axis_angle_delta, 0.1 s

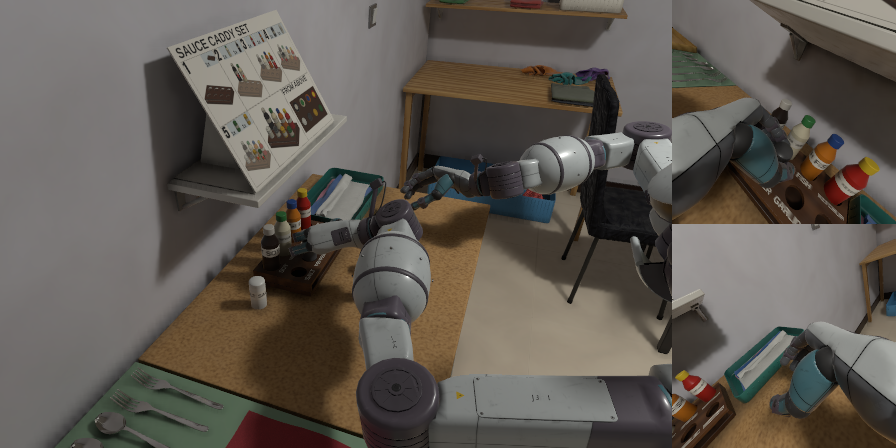R 715 -408 95, 74 42 -53, 49 -87 1, 58, tips 21 19 153, 30 97 155, 6 97 154. L 904 -121 94, 66 -50 -57, -61 -79 -2, 27, tips 21 -34 153, 30 -78 154, 6 -83 154. Base. Camera 487 792 768, 30 -79 -53, -94 -35 0

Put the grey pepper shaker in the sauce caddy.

right position: 0.0 0.0 0.0; gripper: 5.8; thumb: 0.0 -0.1 0.0; index: 0.0 0.0 0.0; middle: 0.0 0.0 0.0
left position: 0.0 0.0 -0.4; rotation: -0.76 -0.64 -0.10 0.1; gripper: 1.2; thumb: 0.1 -1.0 -0.2; index: 0.0 0.6 -0.1; middle: 0.0 0.5 -0.2
base: 0.0 0.0 0.0
